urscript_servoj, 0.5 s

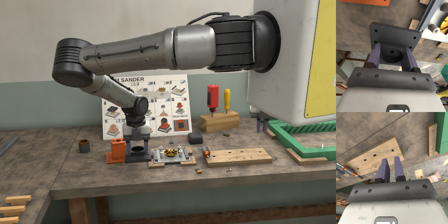R joints 75 37 -109 118 66 -72 116, 390 -128 119, 0 0 -100, -48 -88 0, 15. L joints 81 59 -118 103 75 -56 38, 448 359 84, 1 0 -100, -21 -98 0, 50. Torso joints 486. Base. Camera -525 550 564, 90 -29 -32, -31 -95 -2
servoj([1.3152, 0.6372, -1.8963, 2.0549, 1.1522, -1.2570, 2.0163]) # right
rq_move(214) # right
servoj([1.4120, 1.0295, -2.0662, 1.7951, 1.3081, -0.9785, 0.6589]) # left
rq_move(119) # left
set_torso([0.486])
set_base([0.000, 0.000, 0.0000])

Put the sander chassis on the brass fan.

servoj([1.3177, 0.6372, -1.8947, 2.0582, 1.1550, -1.2591, 2.0178]) # right
servoj([1.4246, 0.7445, -2.0085, 1.7485, 1.3481, -1.0656, 0.8661]) # left
rq_move(145) # left
set_torso([0.484])
set_base([0.000, 0.000, 0.0002])
